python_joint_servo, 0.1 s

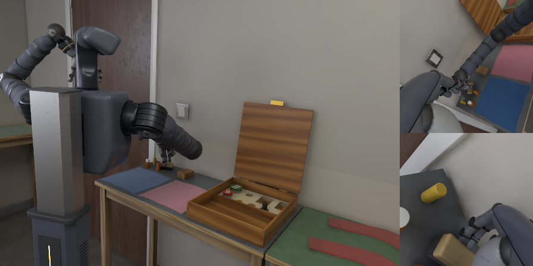R joints 58 18 -66 81 24 -86 46, 625 -100 35, -8 -27 -96, 100 3 -9, 29, tips 15 12 125, 24 57 126, 6 57 126, -10 40 60, -21 40 54. L joints 111 60 -46 119 -52 95 -162, 300 181 483, -1 -4 -100, -47 88 -3, 96, tips 15 12 123, 21 -106 124, 4 -106 125, -13 -107 122, -28 -104 102. Torso joints 698. Base. Camera -856 -607 564, 95 21 -22, 23 -97 6
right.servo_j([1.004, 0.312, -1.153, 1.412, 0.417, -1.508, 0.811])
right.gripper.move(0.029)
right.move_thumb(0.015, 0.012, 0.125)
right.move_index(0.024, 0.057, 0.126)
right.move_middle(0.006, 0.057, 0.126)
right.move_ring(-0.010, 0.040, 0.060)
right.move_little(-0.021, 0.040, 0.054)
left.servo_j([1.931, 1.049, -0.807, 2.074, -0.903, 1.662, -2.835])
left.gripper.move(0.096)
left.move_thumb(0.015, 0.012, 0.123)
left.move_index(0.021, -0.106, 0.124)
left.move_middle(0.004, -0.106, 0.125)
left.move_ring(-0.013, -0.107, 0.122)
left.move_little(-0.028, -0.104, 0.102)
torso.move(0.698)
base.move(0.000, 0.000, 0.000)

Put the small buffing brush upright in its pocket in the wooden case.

right.gripper.move(0.015)
right.move_thumb(0.016, 0.028, 0.123)
right.move_index(0.023, 0.050, 0.124)
right.move_middle(0.005, 0.050, 0.123)
right.move_ring(-0.010, 0.040, 0.058)
right.move_little(-0.021, 0.041, 0.053)
